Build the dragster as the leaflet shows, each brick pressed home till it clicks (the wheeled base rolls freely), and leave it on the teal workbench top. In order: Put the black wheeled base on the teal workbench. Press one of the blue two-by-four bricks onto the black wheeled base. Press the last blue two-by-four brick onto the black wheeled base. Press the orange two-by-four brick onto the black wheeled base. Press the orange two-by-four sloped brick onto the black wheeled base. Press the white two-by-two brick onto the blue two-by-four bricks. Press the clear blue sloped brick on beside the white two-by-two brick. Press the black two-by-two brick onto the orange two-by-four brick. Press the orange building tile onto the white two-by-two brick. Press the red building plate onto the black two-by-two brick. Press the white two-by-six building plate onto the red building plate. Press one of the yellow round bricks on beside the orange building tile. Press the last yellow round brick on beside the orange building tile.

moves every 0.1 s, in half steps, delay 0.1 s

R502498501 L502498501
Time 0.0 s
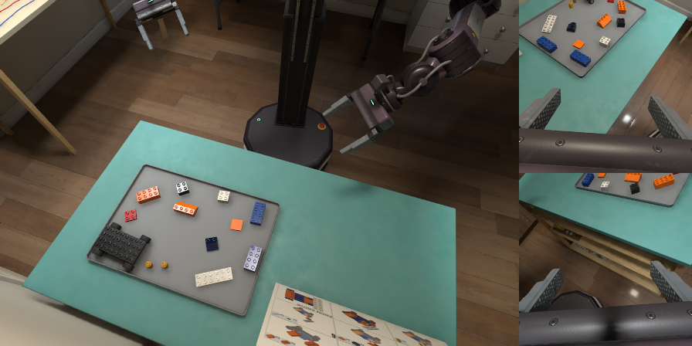C560 R427646454537566434407522470110e421527516 L545648365427565482474498597110e637607440

B502497502
B508490509
B515480518
B522471526
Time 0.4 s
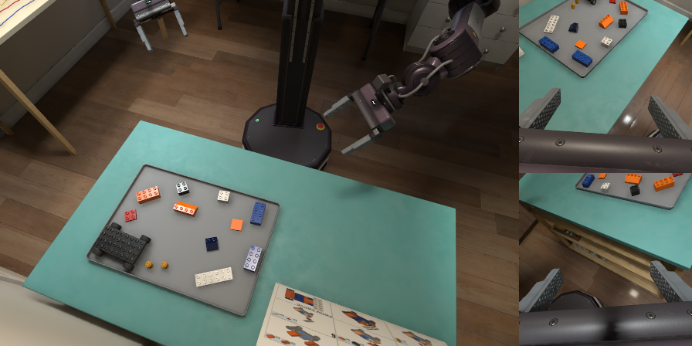C560 R425645448539566435408522467110e416527510 L546648363427565480472498596110e634607440

R492504497 B529463533
L493500500 B534457538
B537453542
B539452545
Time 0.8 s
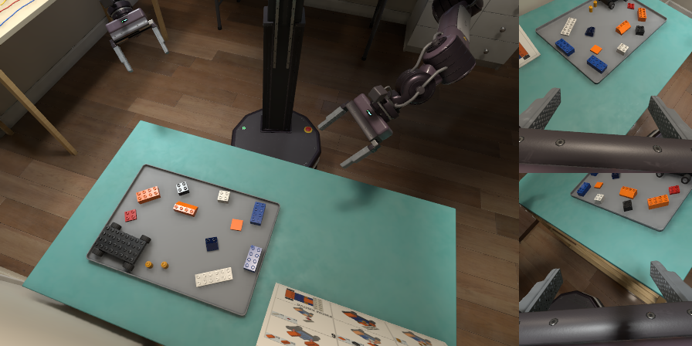C560 R412646422546566440413523457110e397527484 L542648352430566472461497592110e621607439

B539452545
B537453543
B534457539
B530462535
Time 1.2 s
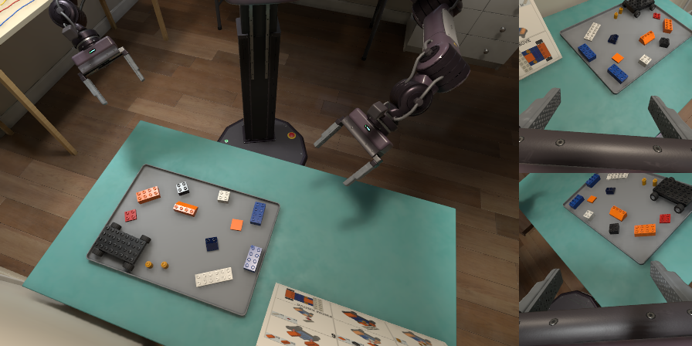C560 R403646392554566447419523446110e380527451 L541648339434566463449497586110e609607437

B524469528
B517478520
B509488511
hold
